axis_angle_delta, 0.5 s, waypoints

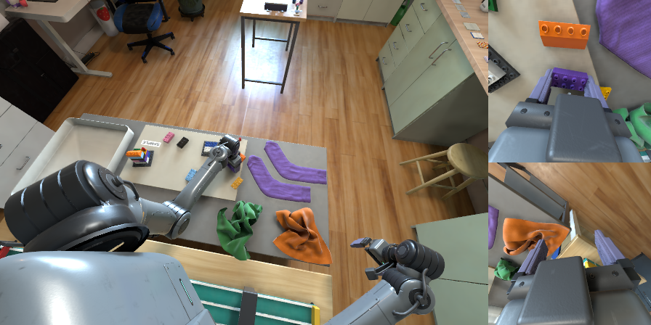R 530 -210 194, 0 0 -100, 0 -100 0, 94. L 393 418 31, 0 0 -100, 14 -99 0, 62. Base. Head 53 64. Camera 197 50 910, 26 35 -90, 80 -60 0

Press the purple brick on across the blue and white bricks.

right position: 0.0 0.0 0.0
left position: -0.2 1.5 2.2; rotation: 0.00 -0.02 1.00 18.7; gripper: 4.9
base: 0.0 0.0 0.0
